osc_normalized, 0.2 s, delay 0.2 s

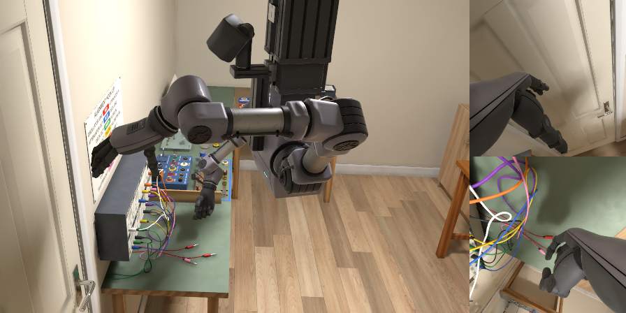R 232 -386 947, 50 87 -3, -1 -3 -100, 6, tips 16 31 108, 22 61 109, 5 44 74, -11 41 66, -27 37 60. L 503 367 1621, 13 -18 -98, -98 15 -16, 96, tips 15 12 123, 26 -105 124, 5 -106 125, -16 -106 122, -40 -102 103. Base. Camera 502 1241 2103, -23 -86 -47, -97 24 4

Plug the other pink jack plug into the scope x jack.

[-0.057, 0.106, -0.030, -0.251, -0.308, 0.320, 0.87, 0.000, 0.000, 0.000, 0.000, 0.000, 0.000, 0.000, 0.000, 0.000, 0.000, 0.000, 0.000, 0.000, 0.000, 0.000, 0.000, 0.000, 0.000, 0.000, 0.000, 0.000, -1.00, 0.000, 0.000, 0.000, 0.000, 0.000, 0.000, 0.000, 0.000, 0.000, 0.000, 0.000, 0.000, 0.000, 0.000, 0.000, 0.000, 0.000, 0.000]
